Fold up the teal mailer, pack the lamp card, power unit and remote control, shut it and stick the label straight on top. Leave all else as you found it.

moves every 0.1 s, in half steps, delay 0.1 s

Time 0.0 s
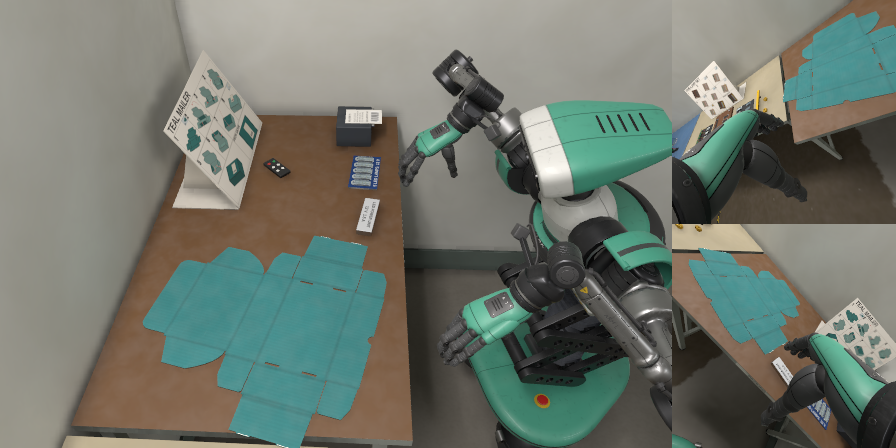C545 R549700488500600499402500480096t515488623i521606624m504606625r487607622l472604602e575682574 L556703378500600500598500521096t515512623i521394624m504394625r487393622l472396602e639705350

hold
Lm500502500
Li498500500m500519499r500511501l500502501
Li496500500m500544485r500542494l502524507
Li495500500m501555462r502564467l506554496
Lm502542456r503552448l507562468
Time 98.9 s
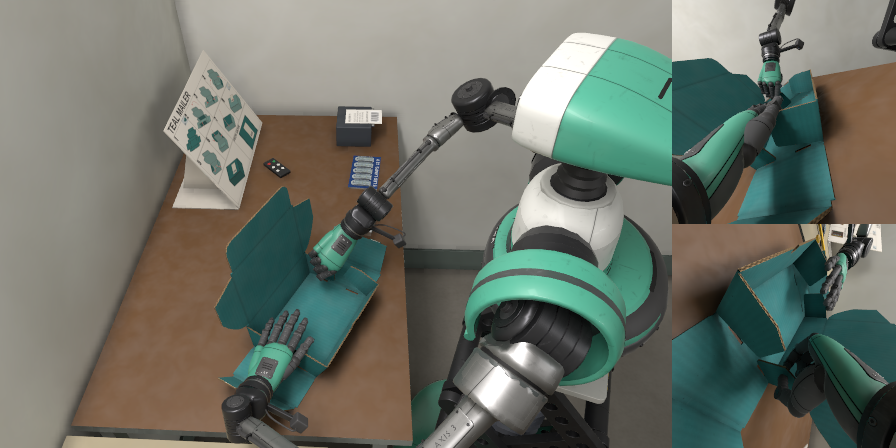C545 R485745458453581535455512411000t518536607i519550608m506545562r490543556l478542551e576668512 L470751394513588545473547416027t553395574i526360601m504347602r482355597l460377585e514687308

L481508510
L477510514
L477510514
L477510511t502501501
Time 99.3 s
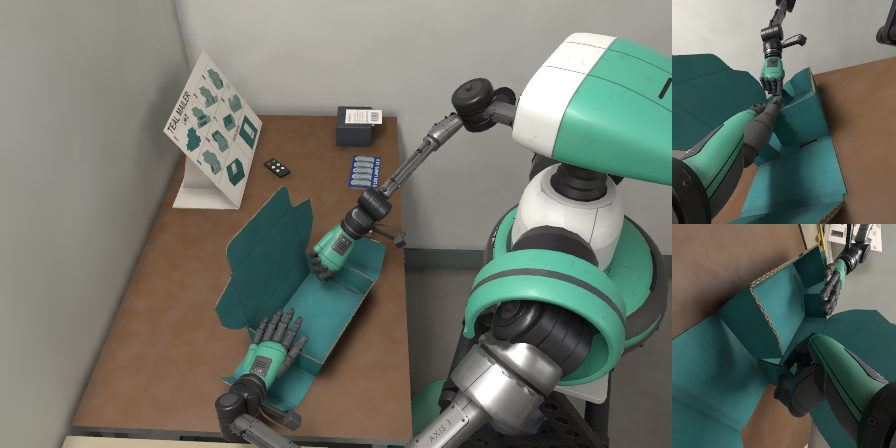C545 R485745458453581535455512411000t518536607i519550608m506545562r490543556l478542551e576668512 L466753396513588545473547416027t554395574i526360601m504347602r482355597l460377585e511688313

L480512511500500500500t502501501
L489512508499504496500t502501501
L497508506496506490500t502501501
L503508503495508486500
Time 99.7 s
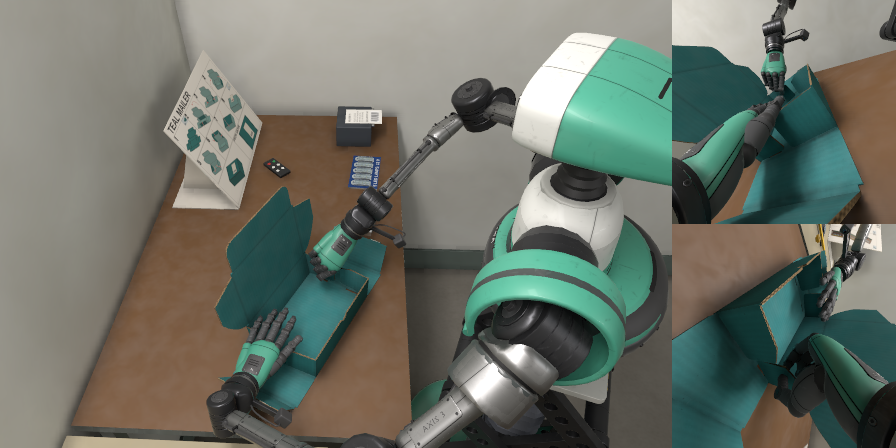C545 R485745458453581535455512411000t518536607i519550608m506545562r490543556l478542551e576668512 L463755398517588544473547416028t556397575i526360601m504347602r482355597l460377585e509690319

L506506503495510486500t502501500
L507508502495510486500t502501500
L508508500493508484500t501500500
L506510500495506489500t499499500
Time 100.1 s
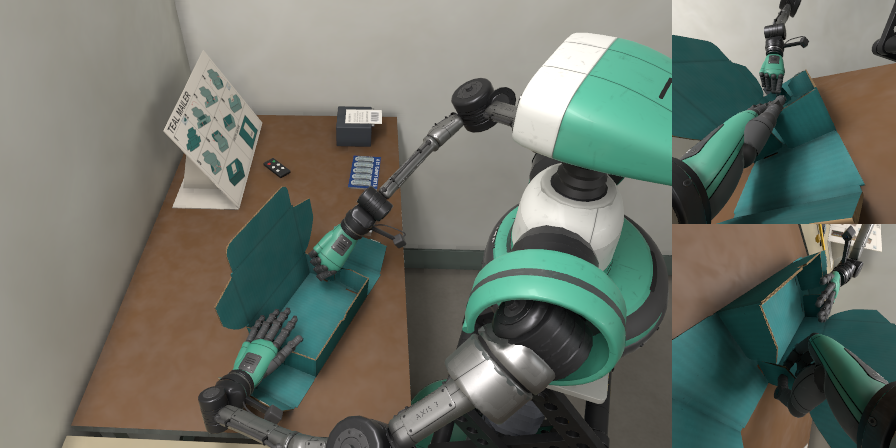C545 R485745458453581535455512411000t518536607i519550608m506545562r490543556l478542551e576668512 L465755398529587540473548417029t558397575i526360601m504347602r482355597l461375582e506690325

Lt498499500
Lt497499500l499503504
Lt500500499l499504504
Ll499504505
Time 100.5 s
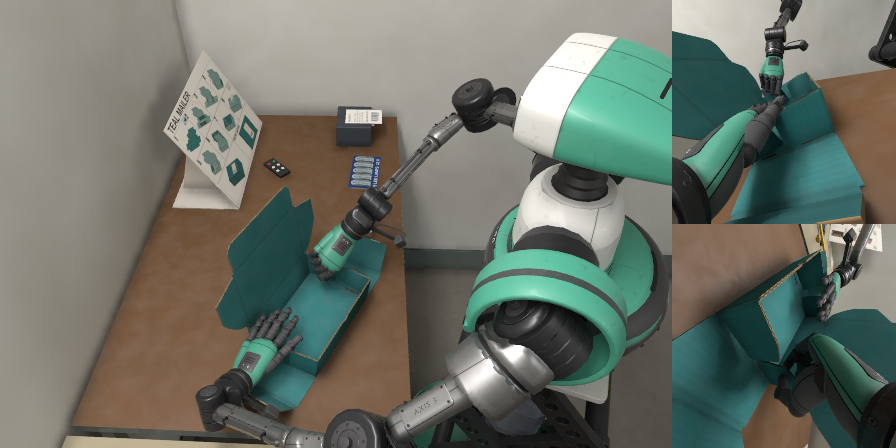C545 R485745458453581535455512411000t518536607i519550608m506545562r490543556l478542551e576668512 L465755398530587540472548417028t556396575i526359601m504347602r482355597l461375582e505690327

L504512499495502491500t500500499l499505506
L507512499495504489500t499500500
Lt500500501l498505506
Ll498506506
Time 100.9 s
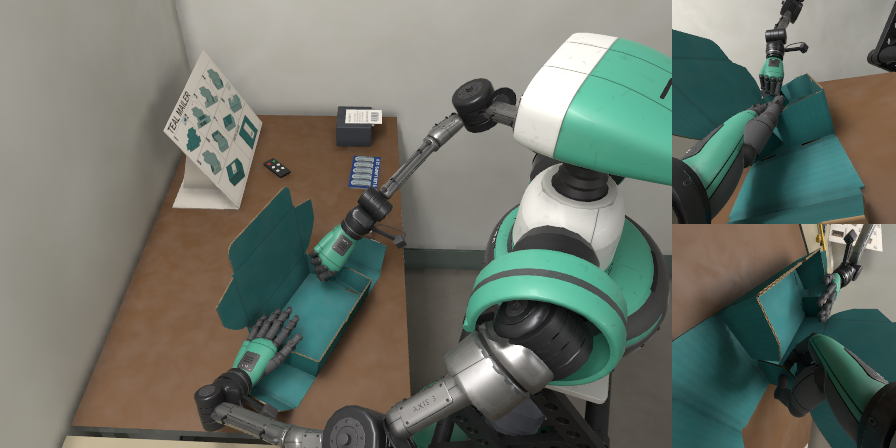C545 R485745458453581535455512411000t518536607i519550608m506545562r490543556l478542551e576668512 L466755398533586539472549417028t555396574i526359601m504347602r482355597l461375583e505690328

hold
Ll499506506
Ll499505506
Rt500514491i502488492 Ll499505506
Rt500504498i501496498
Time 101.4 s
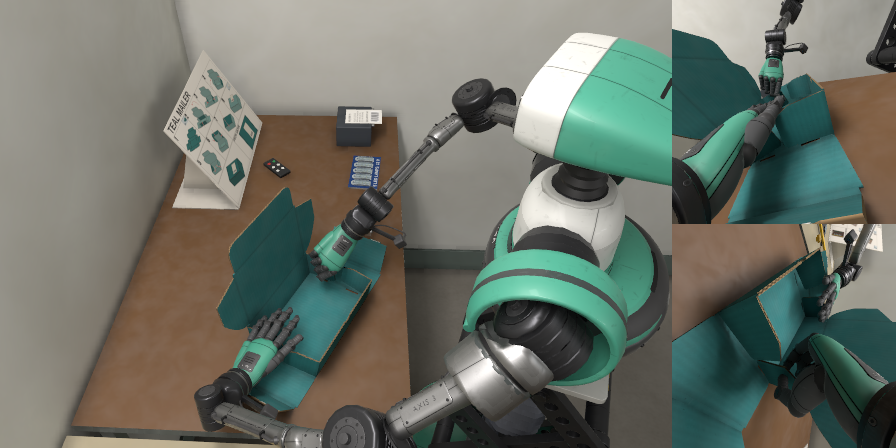C545 R485745458453581535455512411000t518536607i519550608m506545562r490543556l478542551e576668512 L466755398533586539471549417028t556396575i526359601m504347602r482355597l460377585e505690328

Rt500499500i500501500 Ll499505505
Rt500498500
Rt500498500i499502501 Li500501500
Rt500497500i499503501 Li501497496
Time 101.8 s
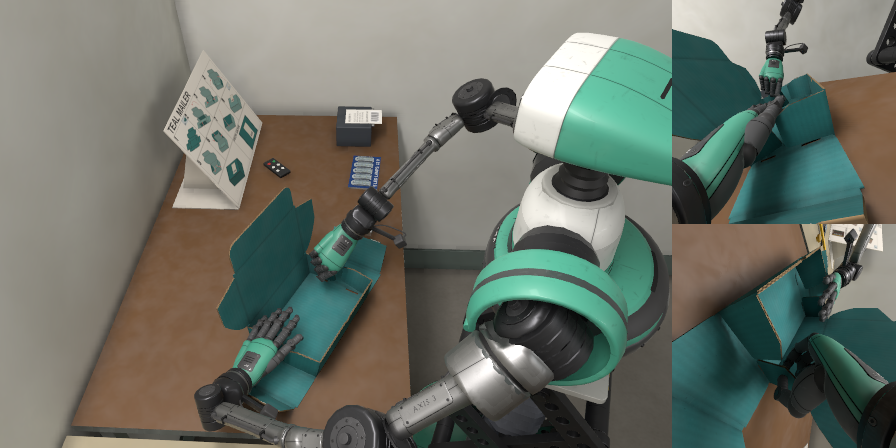C545 R485745458453581535455513411000t518535607i519551608m506545562r490543556l478542551e576668512 L466755398532586539471549417028t556396575i526359601m504347602r482355597l460378586e505690328

Rt500494500i499509500m500500502r500499502l500499501
Rt499490500i498514499m500500504r500499504l500498504
Rt499487501i498517499m500497505r500498507l501497504
Rt498488501i498516499m500500506l501499505 Lt500500499i500497496
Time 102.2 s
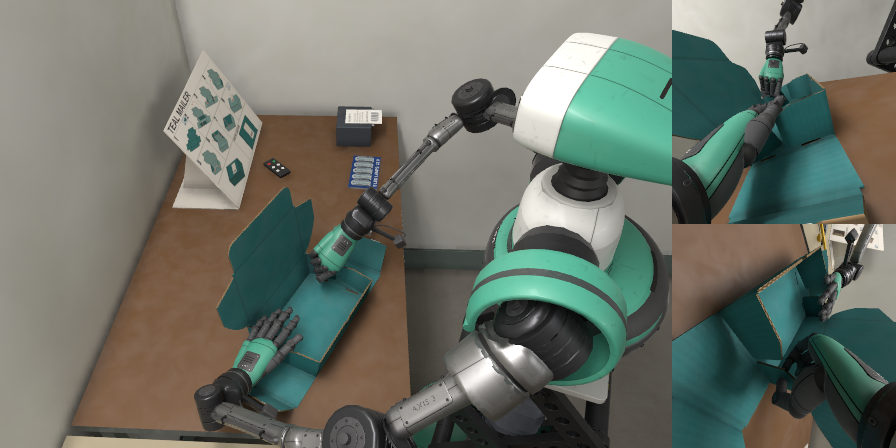C545 R485745458453581535455513411012t517526607i518562608m506545565r490541559l478540553e576668512 L466755398532586539471549417028t556396575i527359601m504347602r482355597l460378586e505690328

Rt498493500i499510500m500500506r500500503
Rt500498499m500500506r500500502l500500503 Lt499500499i500501500
Rr500500502l501499502 Lt499500500i500497496
Rr500500502l500500502
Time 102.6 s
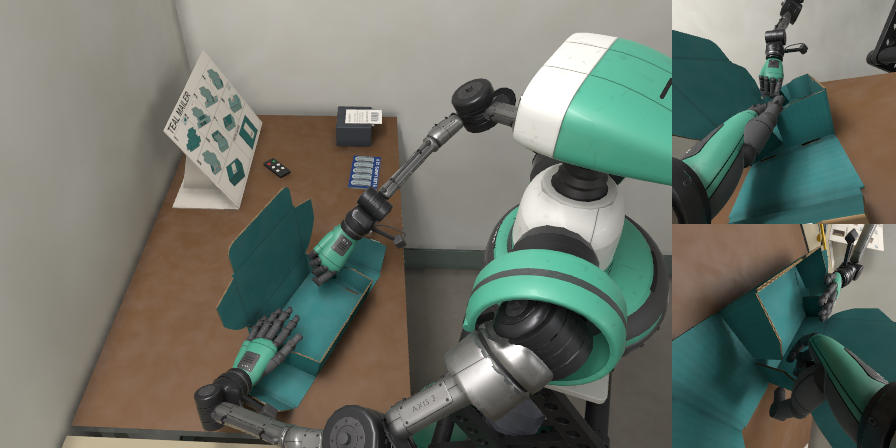C545 R485745458453581535455513411027t516518607i516575608m506544573r490541563l478539557e576668512 L465755398533586539471549417027t555396574i526361602m504347602r482355597l460378586e505690328

Rm500500501r500500502
Rl500500501 Lt501500501l499503504
R499490501 Li500501500
R499448501 Lt500500501i501497496l499503504
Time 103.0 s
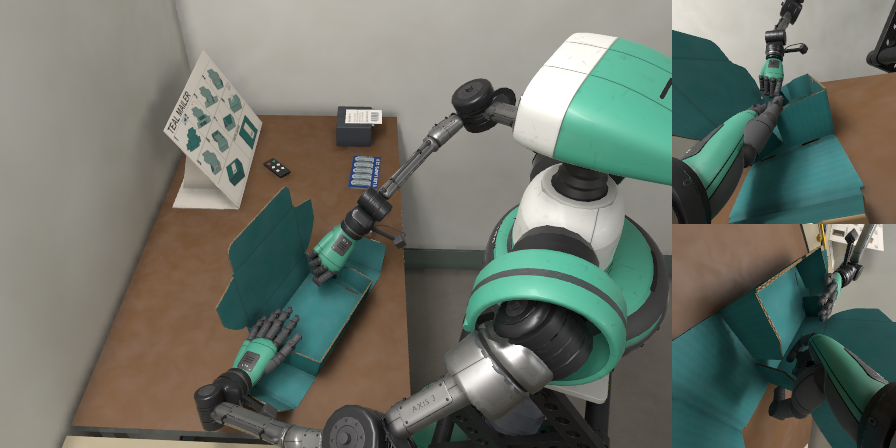C545 R485745458453581535455513411026t517518607i516575608m506544574r490540566l478539559e576668512 L465755398533586539471549417028t555396574i526359600m504347602r482355597l460377585e505690328

R499408501 Lt501500500l499504505
R501398504499500499500 Ll499504505
R508414511493502496500 Ll499505506
R519438526483506491500 L503518497i500497496l499506507
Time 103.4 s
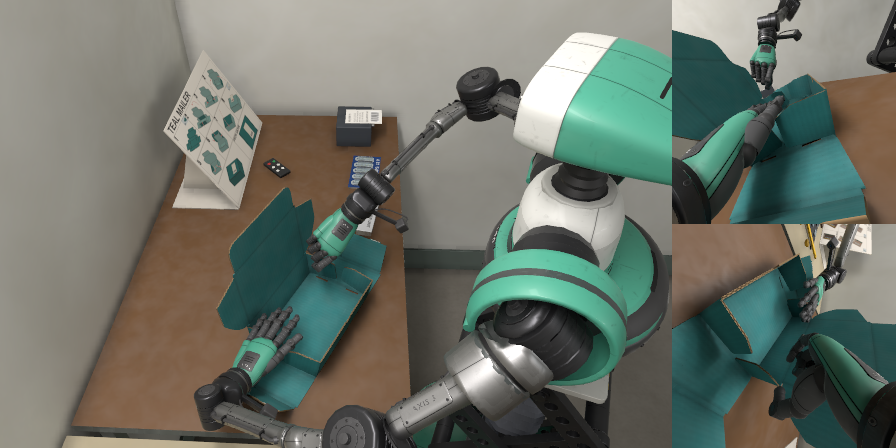C545 R485728459453581535455512411026t517518607i516575608m506544574r490540566l478539559e579659515 L465754398532586540471549418028t556396574i527359600m504347602r482355597l460375583e505690328

R530460540473510490500 Lt499500500i500501500
R537478547469512488500 Li500497496l499507508
R540488550468512487500 Li500497496
R540490548468510487500 Ll499507507
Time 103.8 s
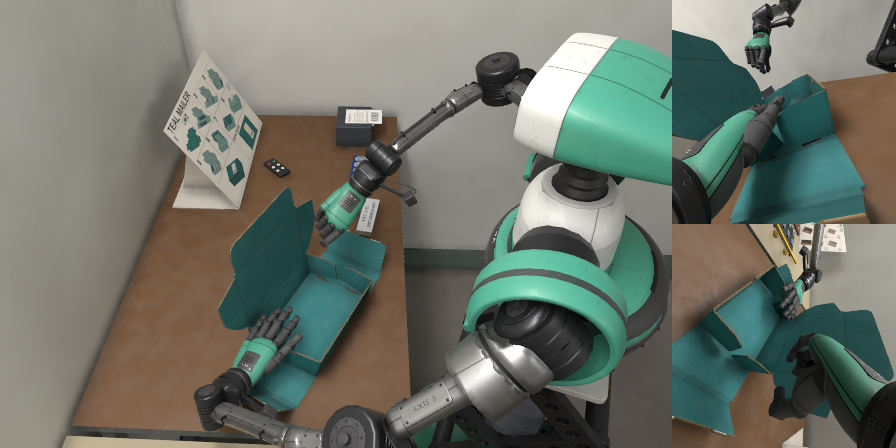C545 R493720466461589522450499414026t517518607i516575608m506544574r490540566l478539559e592654520 L465754398532586540471549418028t555396574i526360602m504347602r482355597l460376584e505690328

R539490549468510487500
R539490549468512487500
R541492549466512485500 Lt499500500l498504504
R541492549465510487500
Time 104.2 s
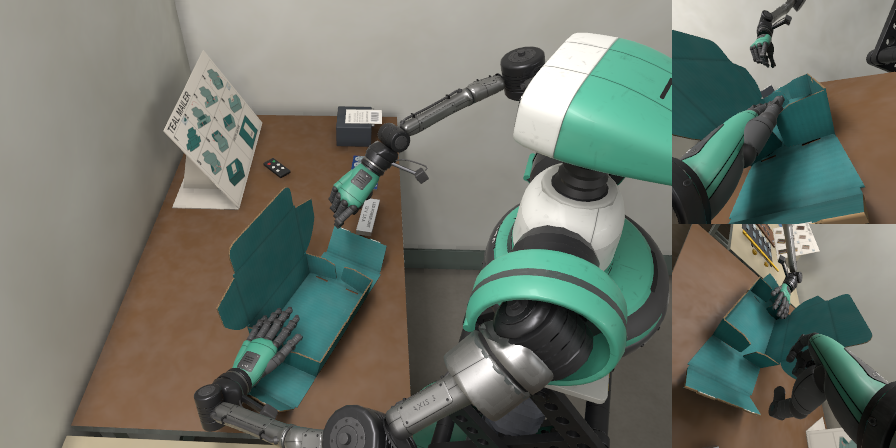C545 R502718475469595503442484420026t517518607i516575608m506544574r490540566l478539559e606653521 L465755398532586540471549418028t555396574i526360601m504347602r482355597l461378586e505690328

R541492549466510488500 Lt501500500
R540490548468512487500 Lt502501500l498504504
R536490543469510488500 Ll498503504
R521494527480506494500 Lt499500500
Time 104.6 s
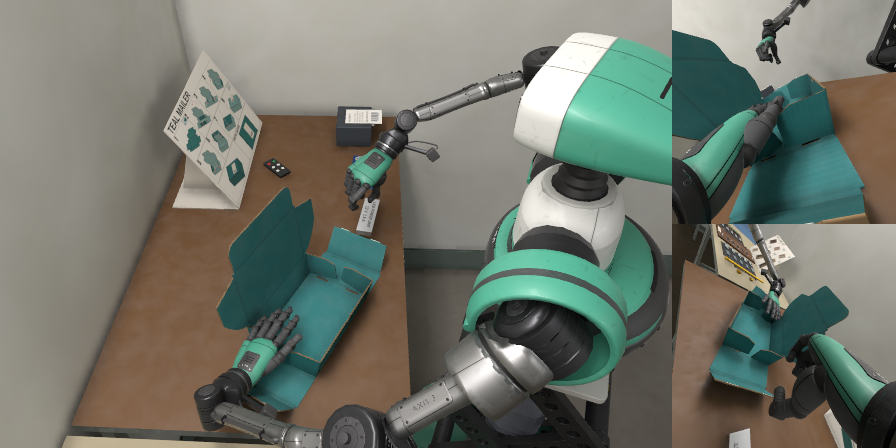C545 R512716484477596483434472430026t517518607i516575608m506544574r490540566l478539559e616653520 L465755398532586540471549418028t556396574i526360601m504347602r482355597l460378586e505690328

Lt500500501l499504504
Ll499504504
Ll499506506
hold
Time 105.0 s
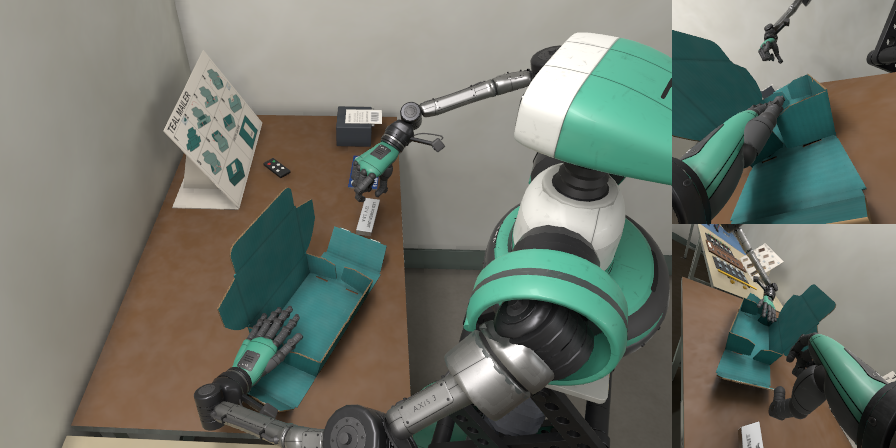C545 R514716486477595478433468433026t517518607i516575608m506544574r490540566l478539559e617652520 L465754398532586540471549418028t556396575i526360601m504347602r482355597l460376584e505690328

Lt500500499l498505504
R497504500 Ll498505505
R497504500500500497500
Ll498504503
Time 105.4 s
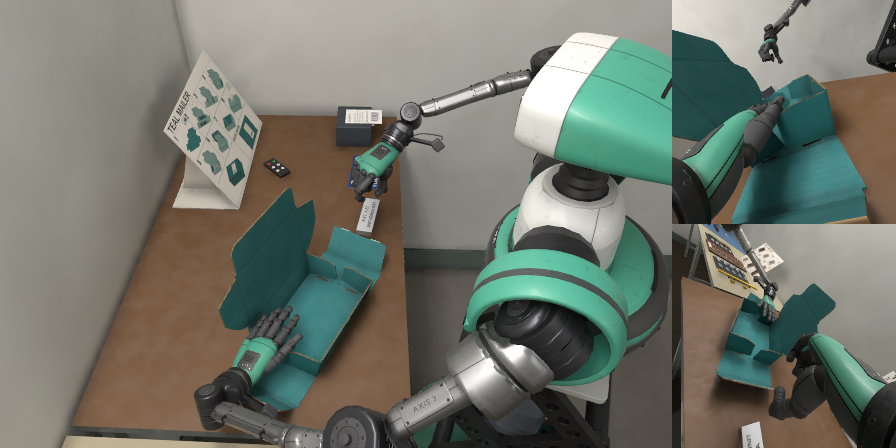C545 R514716486478595478433469433026t517518607i516575608m506544574r490540566l478539559e617652520 L465754398531586540471549418028t555396574i526360601m504347602r482355597l460377585e505690328

Ll498504503
Ll498504502
Ll498503501
Rt500500501i500501502m500500501 Ll498502501
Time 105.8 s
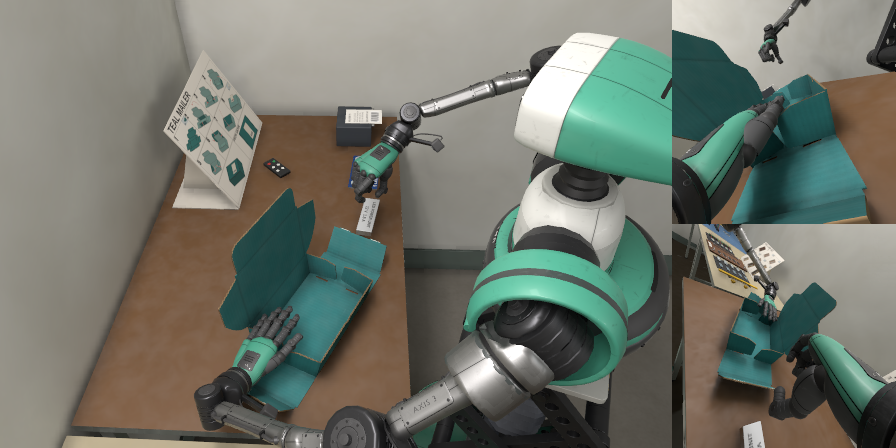C545 R514716486478595478433469433026t517518607i516575608m506544574r490540566l478539559e617653520 L465755398532586540471549418028t556396574i526360601m504347602r482355597l460377585e505690328

Rt501495509i500508511m499501514 Lt503501501l499503501
Rt502485516i502520517m498512535 Ll499503502
Rt500475515i505526513m499542547 Lt501501501
Rt498475507i506517506m501555535 Lt498500501
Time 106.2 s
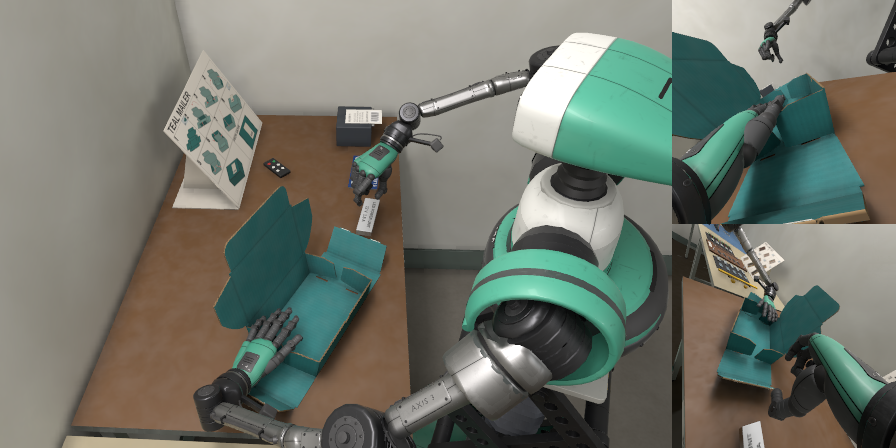C545 R514716486479595478433469433046t518509620i517591623m505548600r490540566l478539559e617652520 L465755398533586539472548417029t558397574i526359601m504347602r482355597l459379584e505690329

Ri505506501m502549516 Ll500502503
Rt498493499i503503499m502528502 Lt499500500r500501501
Lt499499500
Ri501503499 Lt499499500l500502504
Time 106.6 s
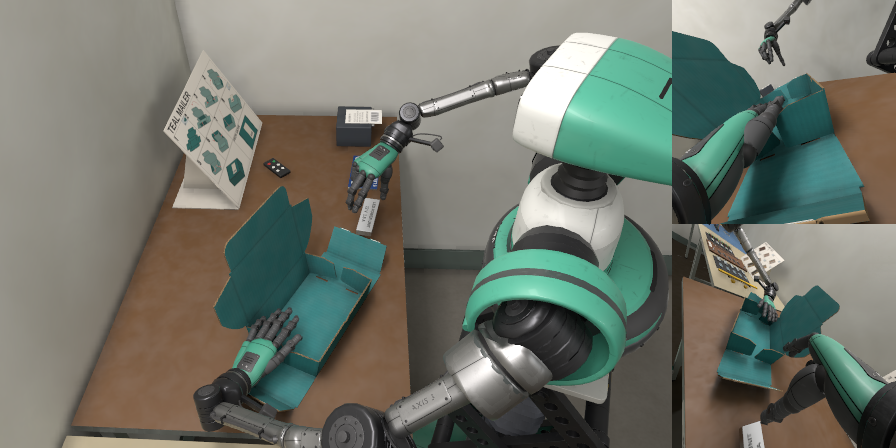C545 R514716486478595478433469433096t515488623i523602625m506604626r490540566l478539559e617652520 L465755398533586539472548417028t555396574i526359601m504347602r482355597l459378584e505690329

Lt499499500l501502504
R497500500 Lt499500500
Lt501501500
Lt502501500i500501500
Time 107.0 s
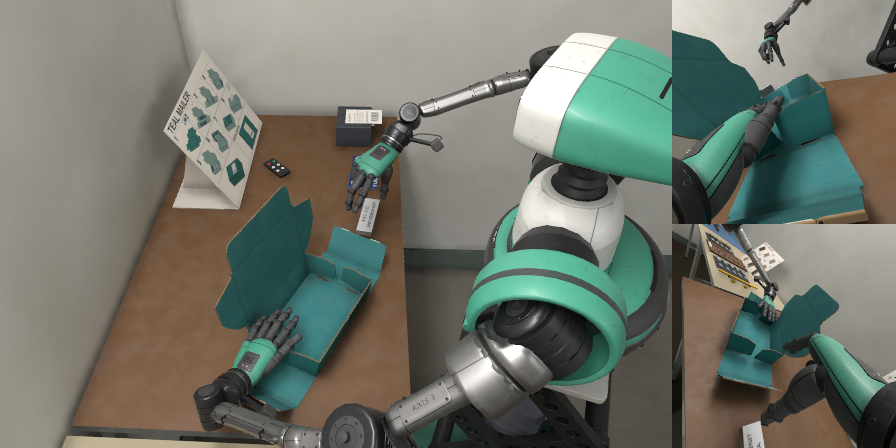C545 R514716486479595478433469433096t515488623i524605625m507606625r490540566l478539559e617652520 L465755398533586539472548417027t554395574i526359601m504347602r482355597l461376583e505690329

Li500497496l499504505
Lt499500500
Re506514497 Lt499500500l499504506
hold
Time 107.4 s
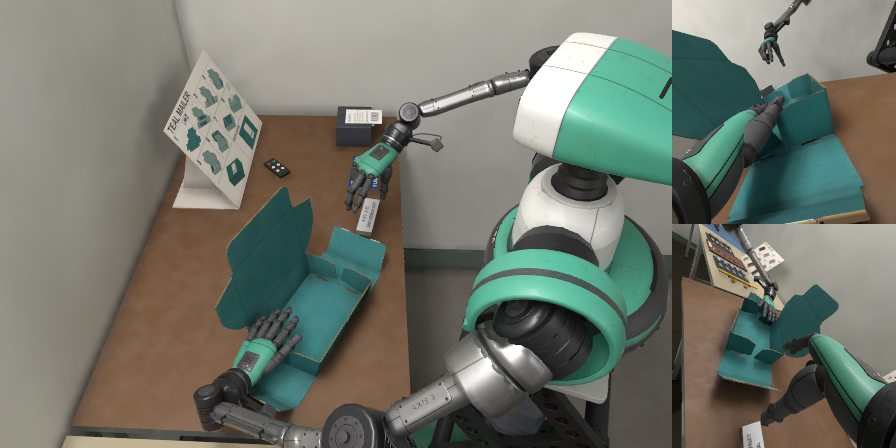C545 R514716486478595478433469433096t515488623i524605625m507606625r490540566l478539559e617653520 L465755398533586539472548417028t554396574i526360601m504347602r482355597l460376583e505690329

R500504500500500500500e506516497 Ll499506507
Re506516497 Lt502500500l499505506
R497502500 Li500501500
Re504520496 Lt501500500i501497496l498504505
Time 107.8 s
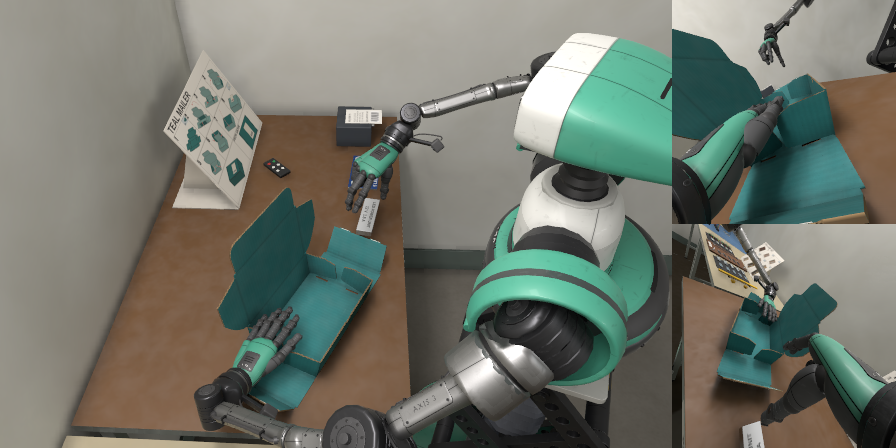C545 R514716486478595478433469433096t515488623i524605625m507606625r490540566l478539559e618656519 L465755398532586540471549418028t556396574i526359601m504347602r482355597l461376584e505690328

Ll498505505
Re506524494
Re507530493 Ll498507507
Re509532492
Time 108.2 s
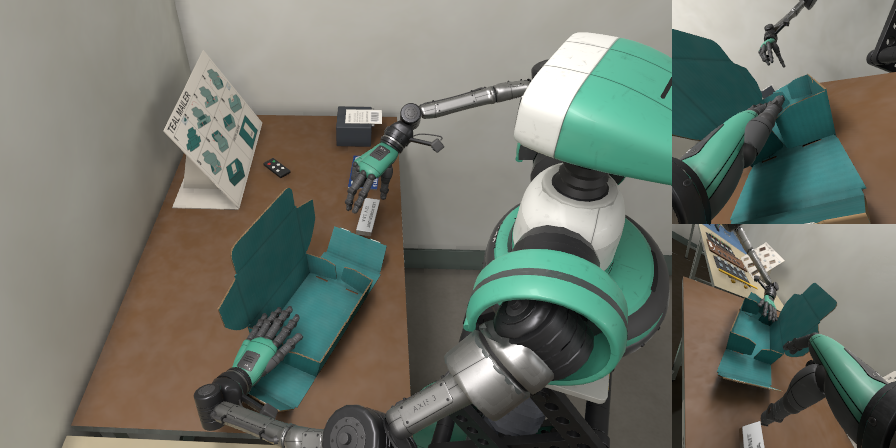C545 R514716486478595478433469433096t515488623i524605625m507606625r490540566l478539559e619661518 L465754398532586540471549418028t556396574i527359600m504347602r482355597l461376585e505690328

Re506532492 Li500501500l497506506
R496500501e506538489 Li500497496l497505505
Re507546485 Li500497496l497505504
Re506552480 Ll497505504
